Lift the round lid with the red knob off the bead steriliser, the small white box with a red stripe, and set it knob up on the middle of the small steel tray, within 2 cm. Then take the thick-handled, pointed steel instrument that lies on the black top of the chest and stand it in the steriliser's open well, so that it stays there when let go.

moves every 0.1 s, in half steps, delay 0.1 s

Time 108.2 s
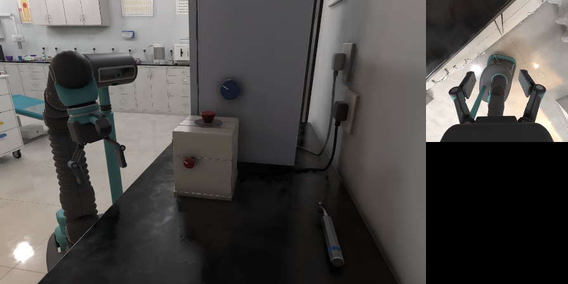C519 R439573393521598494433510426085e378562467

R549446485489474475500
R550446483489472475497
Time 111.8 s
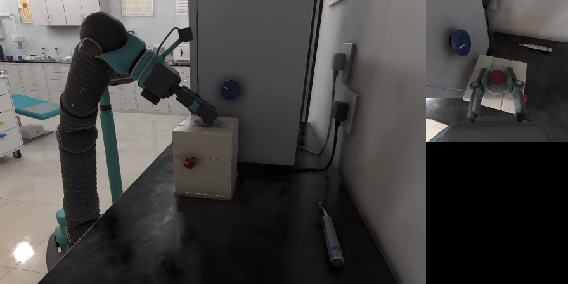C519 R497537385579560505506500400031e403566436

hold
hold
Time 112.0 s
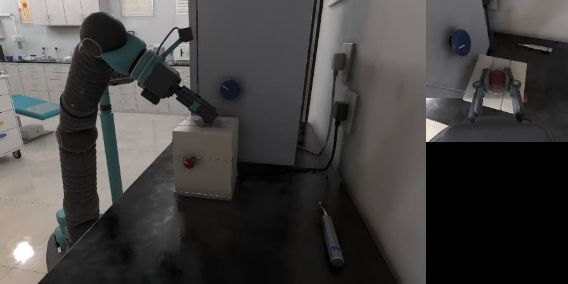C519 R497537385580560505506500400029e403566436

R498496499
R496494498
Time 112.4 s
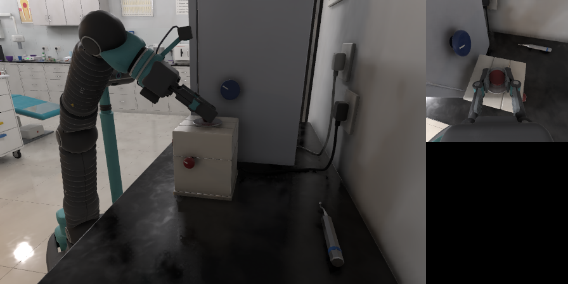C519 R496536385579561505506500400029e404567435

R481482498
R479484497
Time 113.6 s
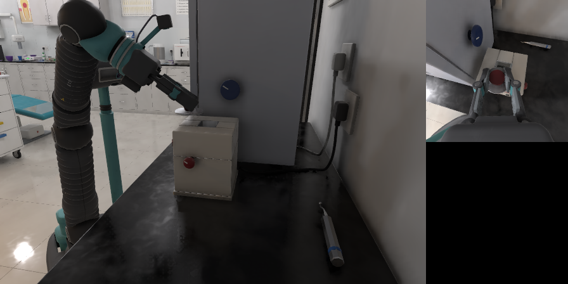C519 R485532389580560507508500400029e399565438

R437504584499490502500
R450508594499490502500
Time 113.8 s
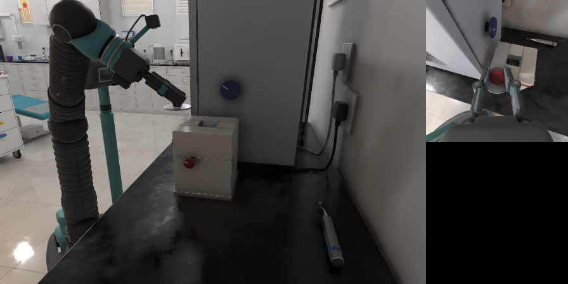C519 R479532398579561509511500401029e393563447

R466514599499488502500
R483518604501488503500
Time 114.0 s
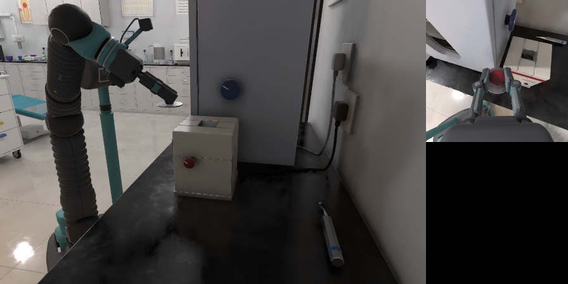C519 R474533408579561511515499401029e385561456

R497520607501488503500
R508522607502486501500
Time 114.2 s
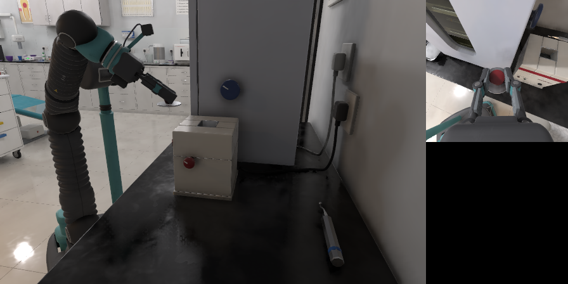C519 R473535422577561516520499402029e377562466

R511526606500486500500
R513528605500486500500
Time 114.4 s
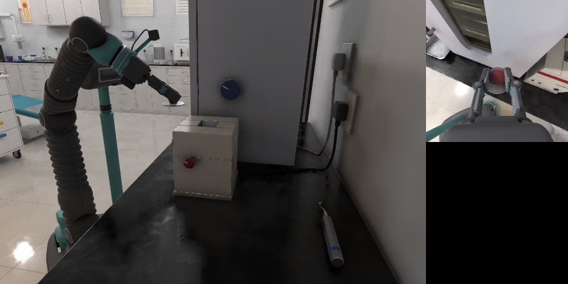C519 R474538431577561519524500403029e374562468

R515528606503484499500
R516530604503484499500
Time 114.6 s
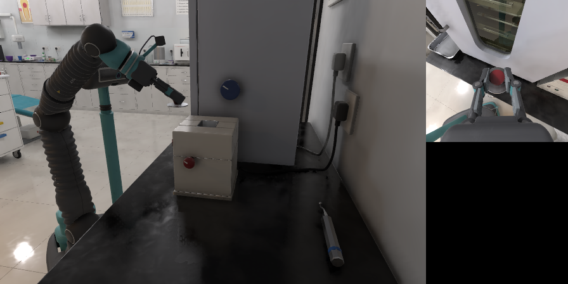C519 R476541442576561522529499404029e368563470

R513530605503484499500
R515532606503484499500
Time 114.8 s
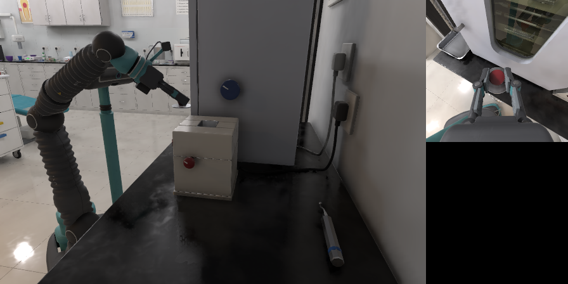C519 R477544453575561527534500406029e363564470

R518532605503484499500
R519534603504486500500
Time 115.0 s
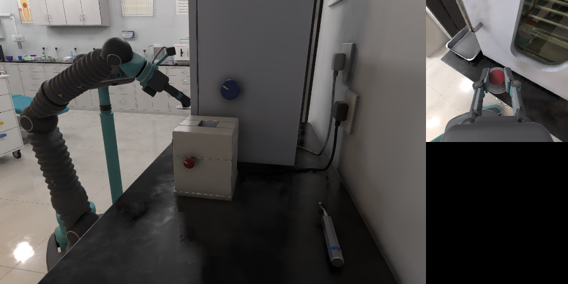C519 R479548464573560532539500408029e359564468

R521532602504486500500
R526528598504486500500
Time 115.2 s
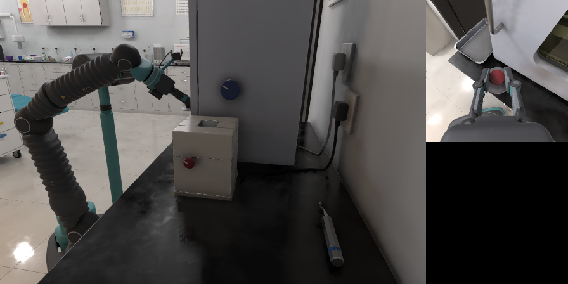C519 R481551475572560536544502410029e357565464

R531524591504488500500
R538520581507490499500
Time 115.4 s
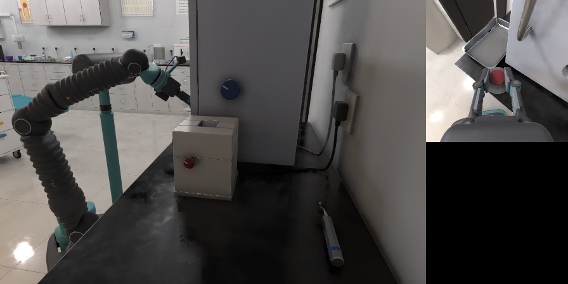C519 R485555488569560540549503413029e359564459

R544514571505492498500
R553510562505494498500
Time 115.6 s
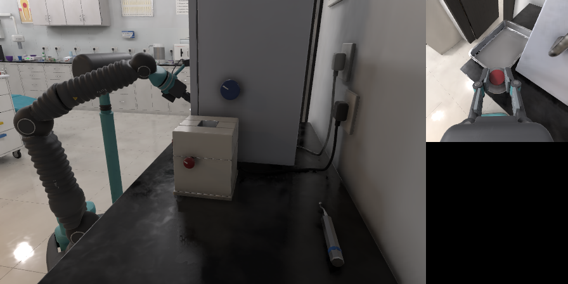C519 R488557494569559543551504414029e361564458

R558506555
R564508547503502499500
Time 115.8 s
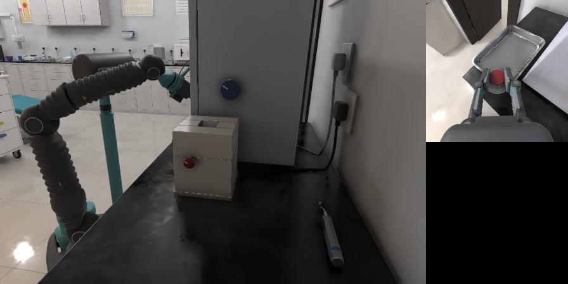C519 R496558501568558545552505415029e369562458

R568508540501508498500
R570512530498514499500
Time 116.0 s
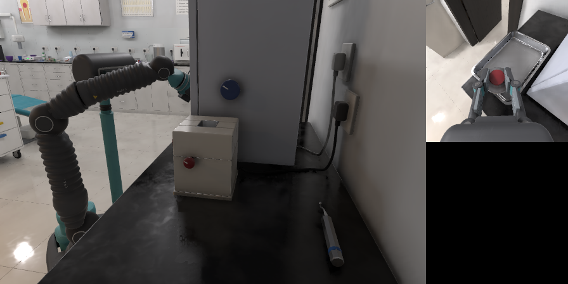C519 R503559506569558543550505414029e376562459

R569510518496520498500
R562508504495522497500
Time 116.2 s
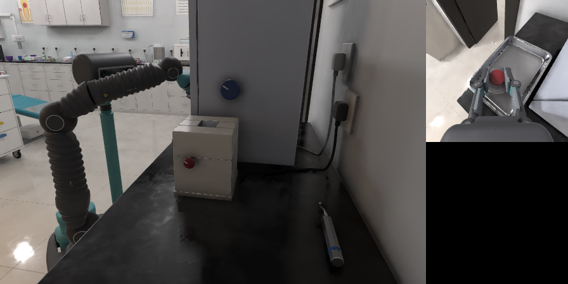C519 R510560508572558538544504410029e382561460

R552502493495524497500
R535500490496520498500
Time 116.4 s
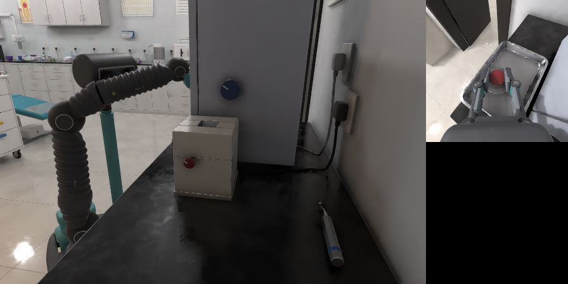C519 R515560507574559532538502408029e385561461

R519500491496512498500
hold
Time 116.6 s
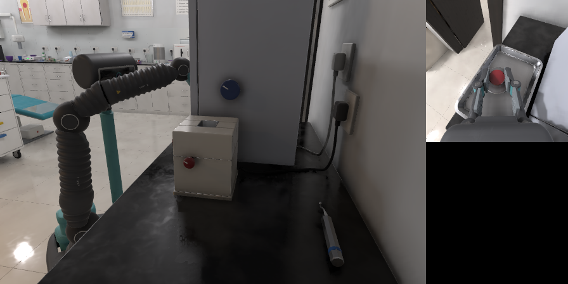C519 R518560506577559526532500405029e389562462

R501498498
hold
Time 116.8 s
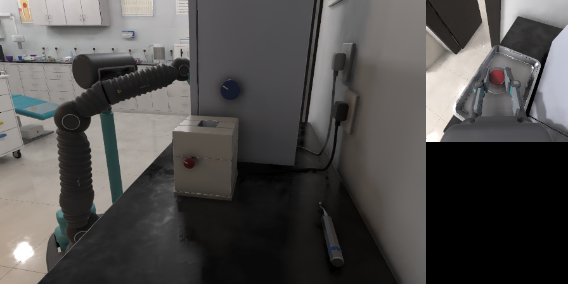C519 R519560506577559525531500405029e389562462

hold
R498508499499502502500
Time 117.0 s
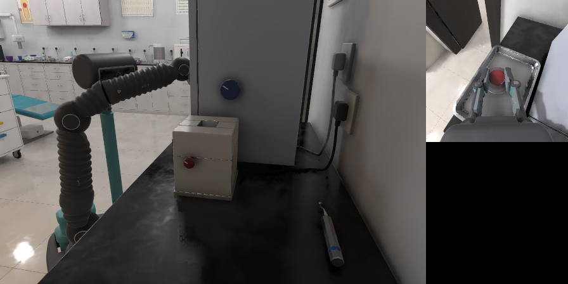C519 R519560506577559525531500405029e389562462

R499518497499504502500
R497530497499504502500
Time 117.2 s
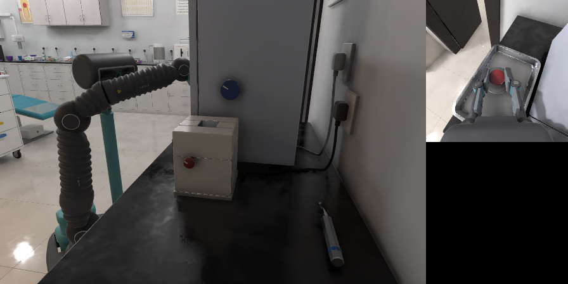C519 R519561506577559524530500405029e389562462

R496536494499504502500
R497536497
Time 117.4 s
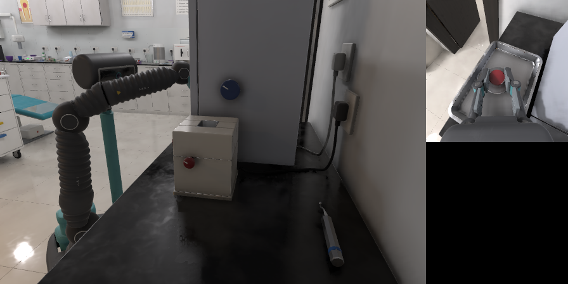C519 R518566505577560523528500404029e387561462

R499530497499502502500
R498518499
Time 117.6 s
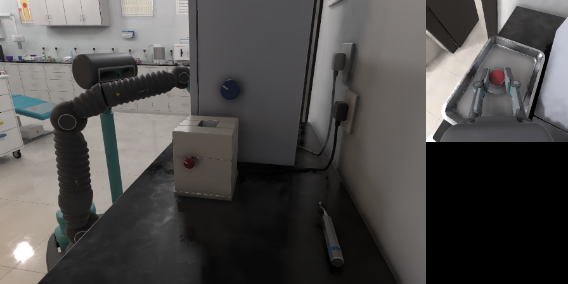C519 R518569505577560522528499404029e386561462

R498508499500500500519
hold
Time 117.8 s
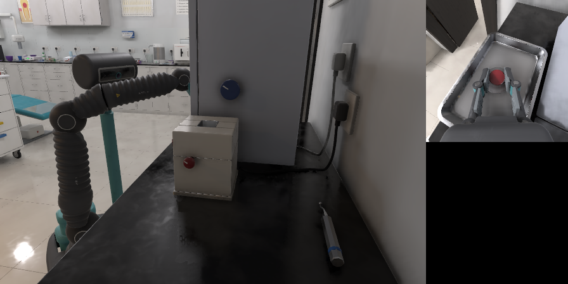C519 R518570505577560522528499404029e386561461

hold
R500502500
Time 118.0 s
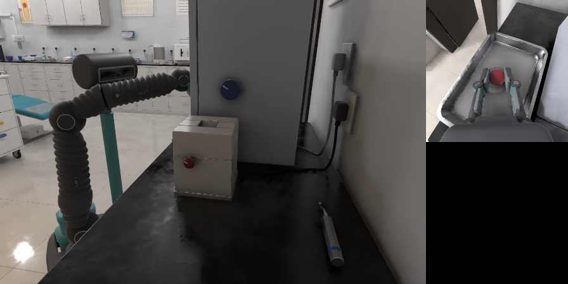C519 R518570505577560522528499404029e385561461

hold
hold
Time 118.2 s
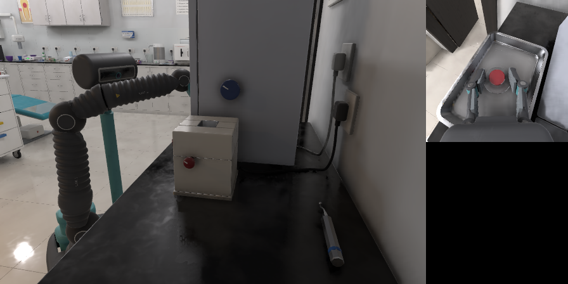C519 R518571505577560522528499404048e386561461

hold
hold
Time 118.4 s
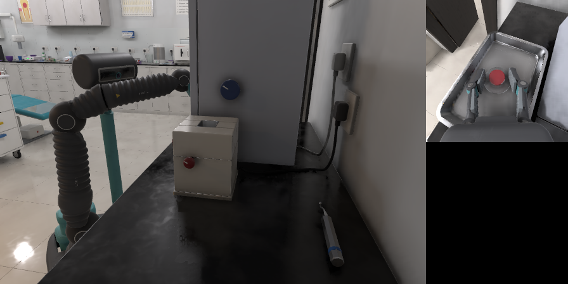C519 R518571505577560522528499404048e386561461

R500490500
R499480502503500499491
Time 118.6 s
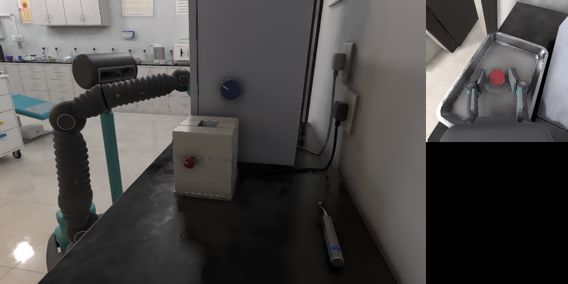C519 R518571505577560522528499404048e386561461

R498468504505498498500
R493460506510496498465
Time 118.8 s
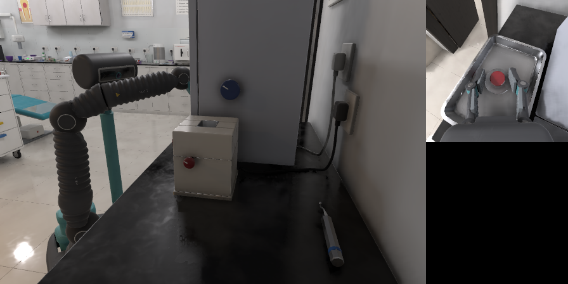C519 R518568505577560523528501404048e386561462

R475464506523500497500
R457476502538504500460
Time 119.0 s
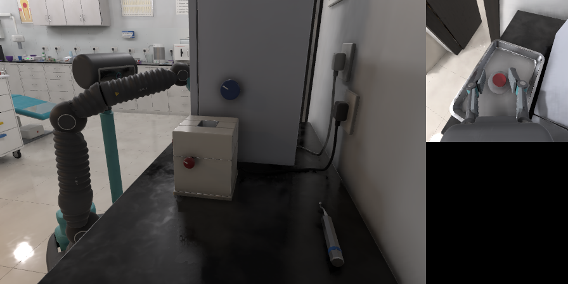C519 R517564506577558526529505404042e386561462

R441484490546510501465
R430492479549514503500
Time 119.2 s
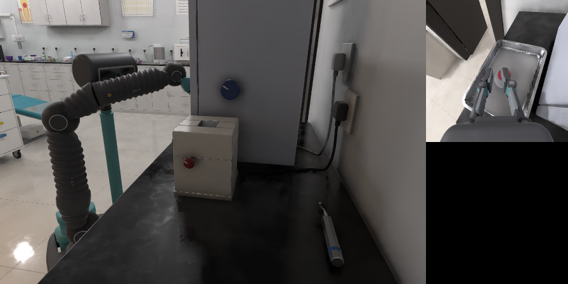C519 R512561506578553533527519406007e381561460

R424490463547518504500
R430486450541522506500
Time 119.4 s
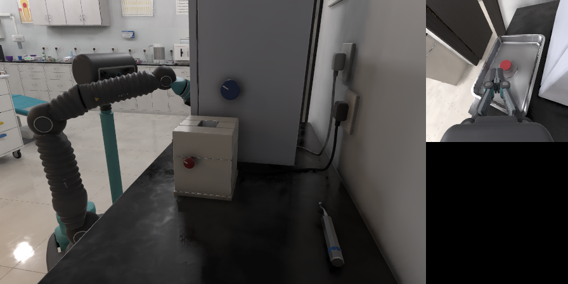C519 R502560502580546538519540411000e366563456

R437480436538526509500
R441478422534528511500
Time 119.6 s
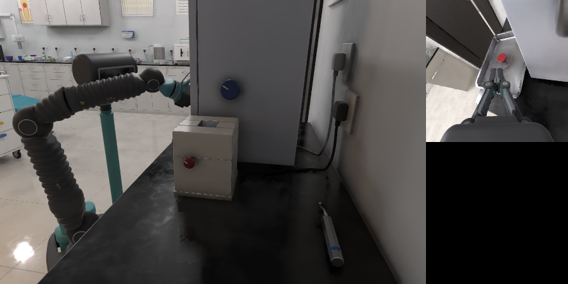C519 R496559498582543537513550414000e362564455

R449476410533532511500
R456474403533534511500
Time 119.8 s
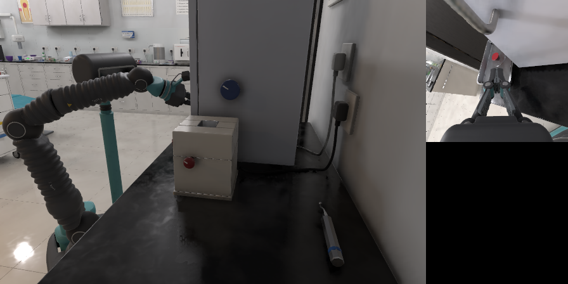C519 R490556489584542534502561421000e354566455

R466472396535536510500
R472470393533536509500
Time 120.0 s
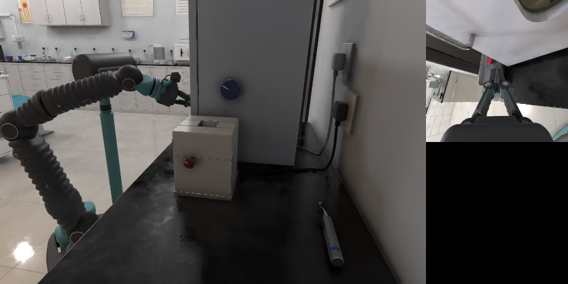C519 R486554478587541529490571430000e348567458

R477470392534538507500
R479468392535538505500
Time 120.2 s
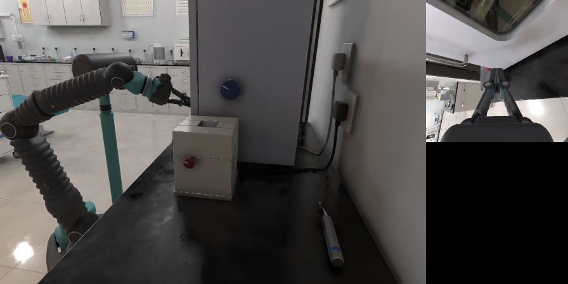C519 R482550464590539521477581445000e344569467

R479466392533540504500
R482466391533540504500
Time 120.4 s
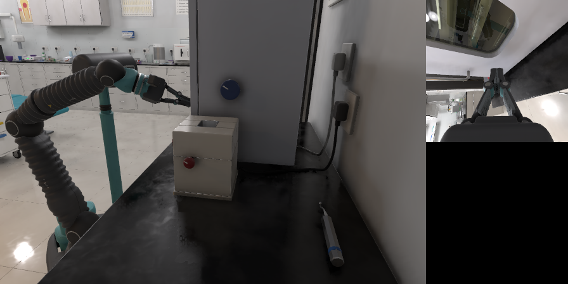C519 R480547456591538515472585456000e345569470

R482468391534540502500
R482468391532540502500
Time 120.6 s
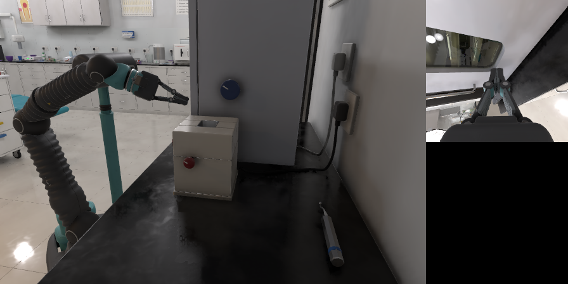C519 R478543445592538507465589472000e347569475

R483468389533538500500
R488470387533536500500
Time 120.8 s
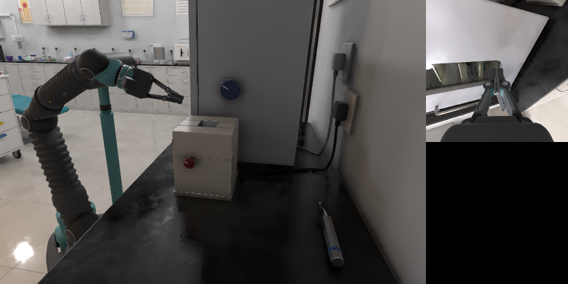C519 R476540433593538499462592488000e352568479

R494472387534534498500
R503474387535532496500
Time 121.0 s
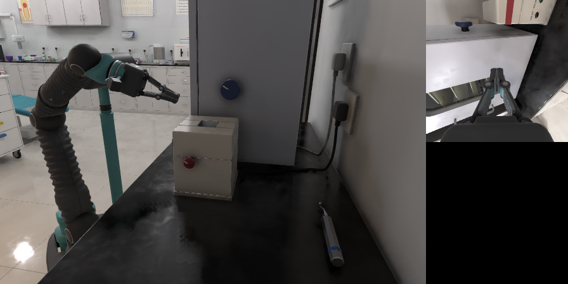C519 R474536419592538491463592509000e361565480

R514478388536530494500
R525480388536526493500
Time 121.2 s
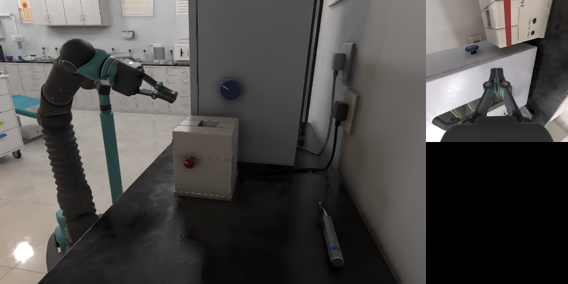C519 R475534410592538487466591521000e365565479

R534484392535524490500
R544488395535522490500
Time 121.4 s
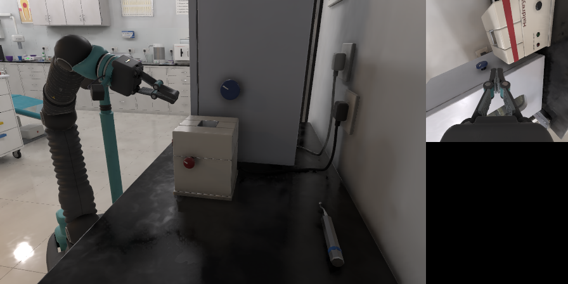C519 R478531396592536483472587540000e375562470

R553492399535520490500
R559498400535518490500
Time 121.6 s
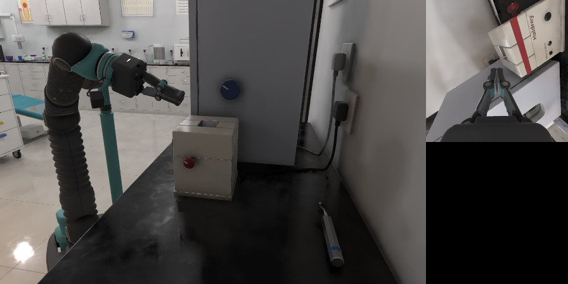C519 R482531388592536482477584550000e378562466

R563506406534516487500
R566514409534516487500
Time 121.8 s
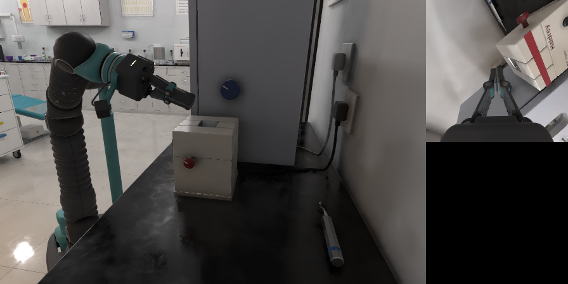C519 R488530377592535481483577562000e385561457

R569522413536514488500
R570532415536514488500
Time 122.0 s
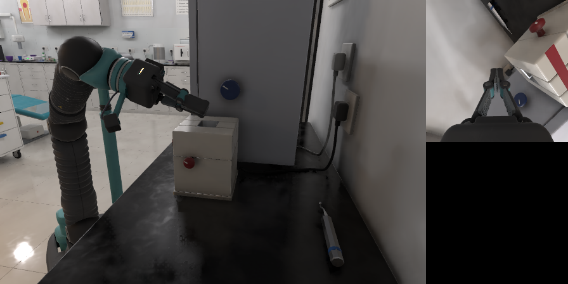C519 R495532368592534480490569572000e391562448

R570542420536514488500
R571548427536514488500
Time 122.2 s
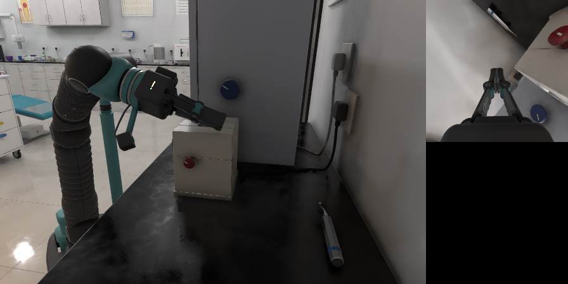C519 R502536359592533480497558581000e397564440

R572556434535514490500
R573560441535514490500
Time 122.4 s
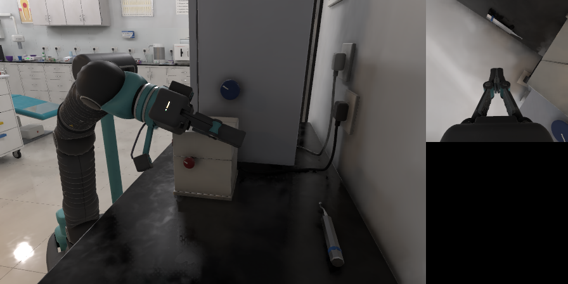C519 R510541351593532480503547588000e403567433

R574562444535512490500
R572564445535512490500
